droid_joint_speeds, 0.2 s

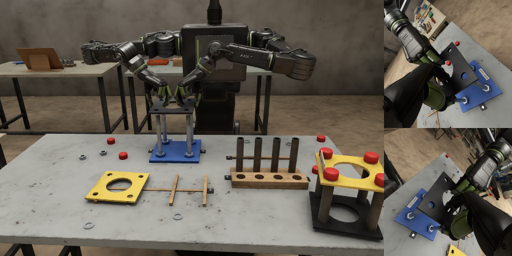R joints 66 78 -62 129 110 -64 -47, 331 -212 1002, 12 1 -99, -1 100 1, 32, tips 14 20 124, 23 68 125, 4 67 126, -10 43 56, -22 42 51. L joints 82 18 -80 118 73 -66 9, 331 -94 1001, 12 2 -99, -1 100 1, 32, tips 15 -24 124, 23 -70 125, 6 -70 125, -10 -43 55, -22 -42 51. Torso joints 432. Base. Camera 1400 13 1359, -92 -8 -39, -8 100 -3

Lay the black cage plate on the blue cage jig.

[0.00, 0.01, 0.00, 0.01, 0.01, 0.01, -0.01, 0.82, 0.000, 0.000, 0.000, 0.000, 0.000, 0.000, 0.000, 0.000, 0.000, 0.000, 0.000, 0.000, 0.000, 0.000, 0.000, 0.00, -0.01, 0.00, 0.01, -0.01, -0.01, 0.01, 0.83, 0.000, 0.000, 0.000, 0.000, 0.000, 0.000, 0.000, 0.000, 0.000, 0.000, 0.000, 0.000, 0.000, 0.000, 0.000, 0.000, 0.000, 0.000, 0.00]
